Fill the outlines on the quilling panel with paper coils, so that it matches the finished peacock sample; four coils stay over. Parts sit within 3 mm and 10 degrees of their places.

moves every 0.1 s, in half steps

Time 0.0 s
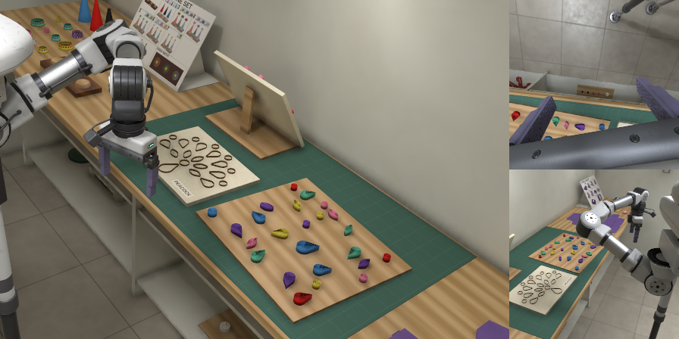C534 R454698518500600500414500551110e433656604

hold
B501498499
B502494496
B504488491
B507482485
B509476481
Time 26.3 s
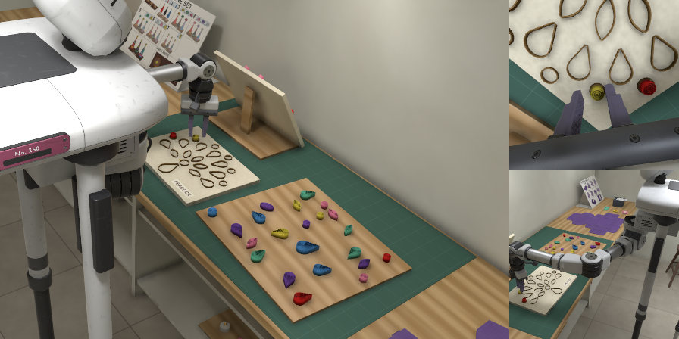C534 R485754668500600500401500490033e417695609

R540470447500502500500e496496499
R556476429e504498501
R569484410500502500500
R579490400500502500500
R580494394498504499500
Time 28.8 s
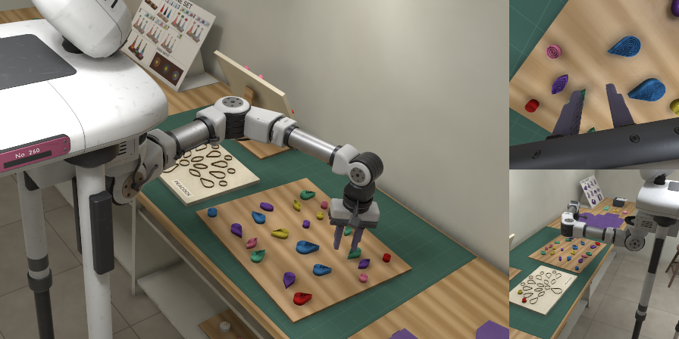C534 R585750539499600500400499499033e507692590

R560514420
R546516440499502498500
R533518457499502498500
R520516474
R510514486
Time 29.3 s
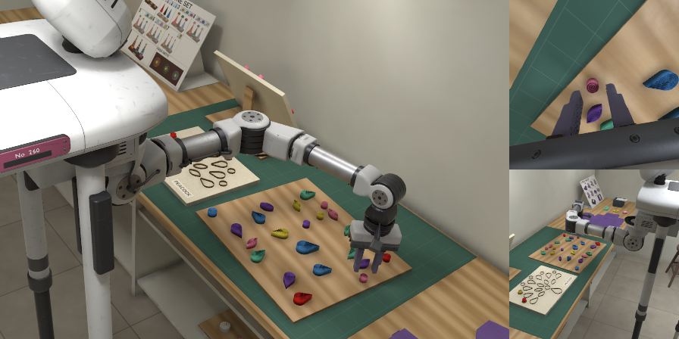C534 R594754527500600500400500501033e519694577

hold
hold
R500500500
hold
R500502500
R501510502
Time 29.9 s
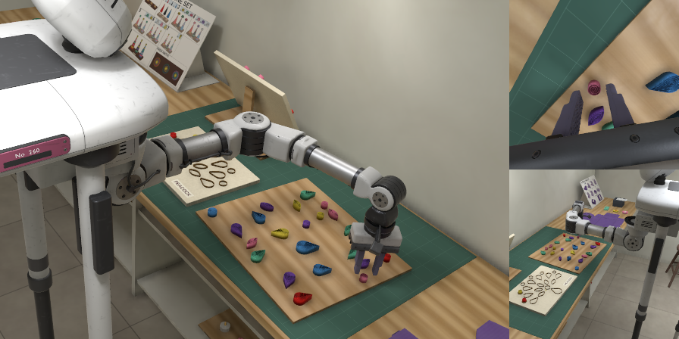C534 R595755527500600500400500501033e519695576

R501518502500502500500
R500522500
R500520500
R500514500
R500510500500500500482
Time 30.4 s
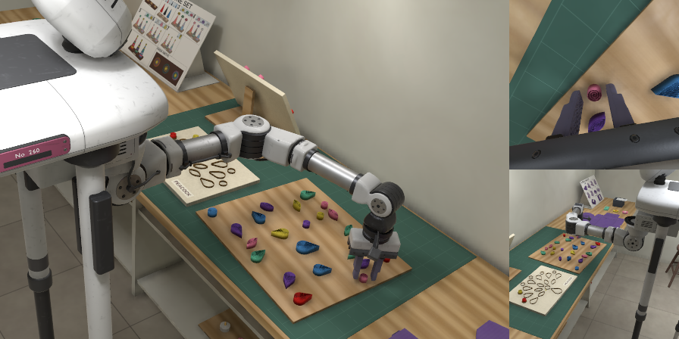C534 R595759527500600500400500502033e519697576

R500506500
R500504500
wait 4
R500500500500500500496
hold
hold
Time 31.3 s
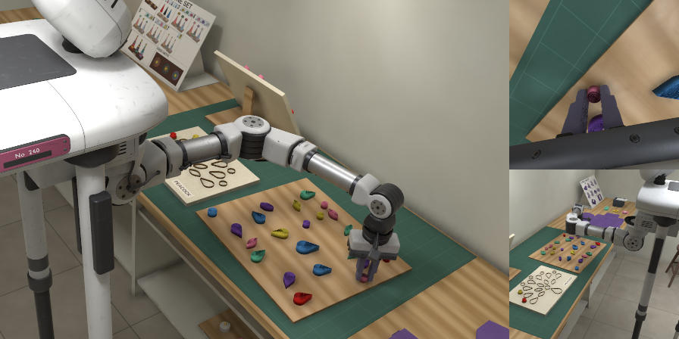C534 R595760527500600500400500502018e519697576

R500488500
R499476502
R493466510
R483464522
R468464545
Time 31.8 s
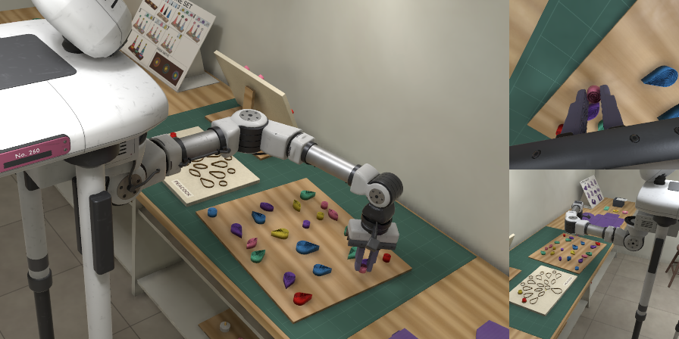C534 R593753530500600500400500502018e518694579

R457470565500502500500
R439480589
R429488602499504502500e415500580
R423494611499504502500e405504577
R423498611e403504570
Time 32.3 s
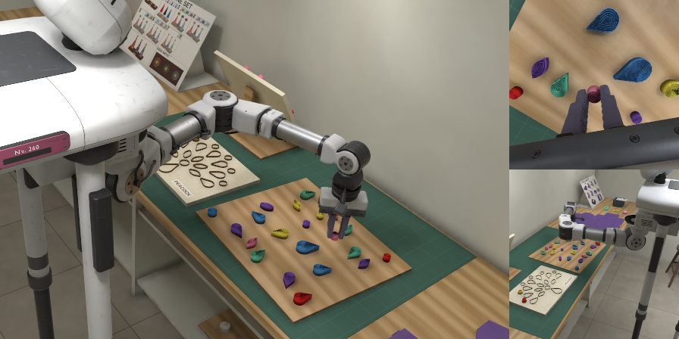C534 R576749554500600500400500504018e499692596

R423504611502502501500
R425498610502504501500
R421502609
R423500611499504502500
R423500611
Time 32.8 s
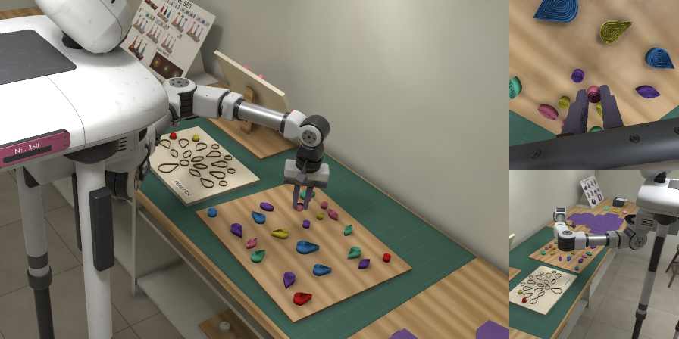C534 R556749582500600500400500508018e473692610

R423500611500504500500e398506523
R423500609e404506516
R424500612499504502500e407508511
R424496612
R423502611502502501500
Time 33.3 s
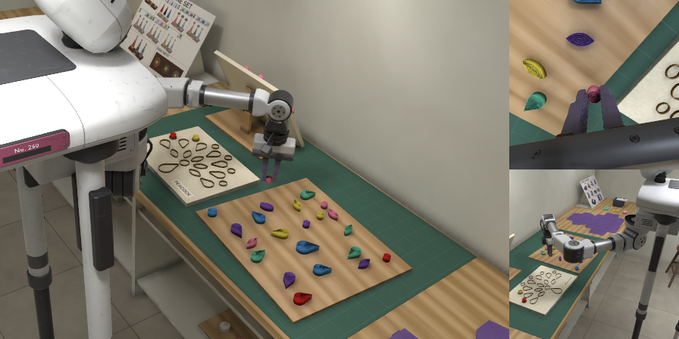C534 R536749610500600499401500510018e448693613

R423502609502502501500
R423500611502504501500
R423500609
R423500609500504500500
R424500612
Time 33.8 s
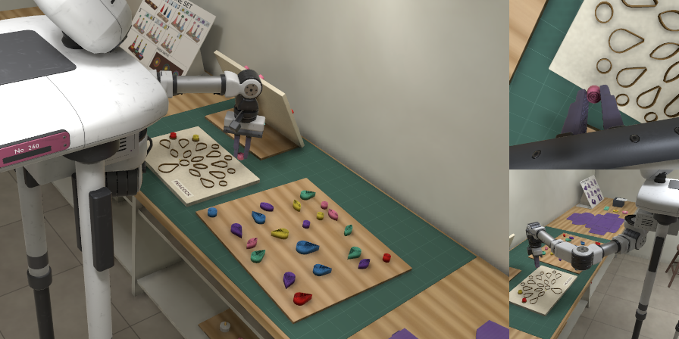C534 R516749638500600499401500513018e431693612

R425500610500502500500e466508495
R433502597502502501500
R441506583502504501500
R455508562
R468512545
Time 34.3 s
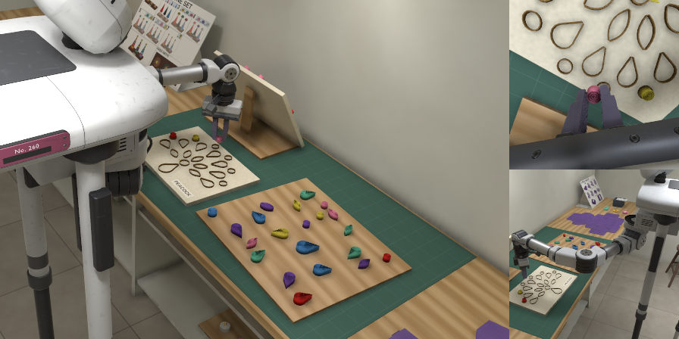C534 R501750659500600500401500516018e425694611

R482514526
R491516516
R496514505
R499512502
hold
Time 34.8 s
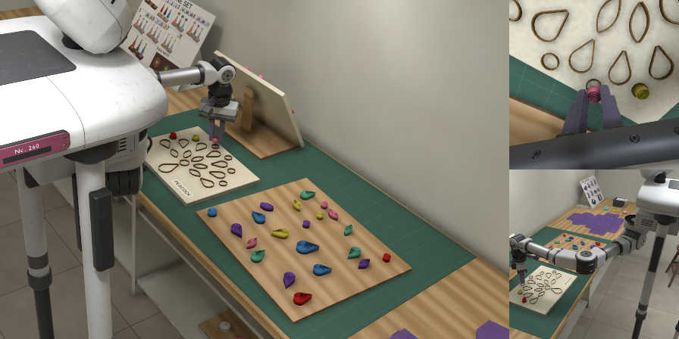C534 R499754662500600500401500516018e425696611

hold
hold
R500506500
R500514500
R500518500
R502516501
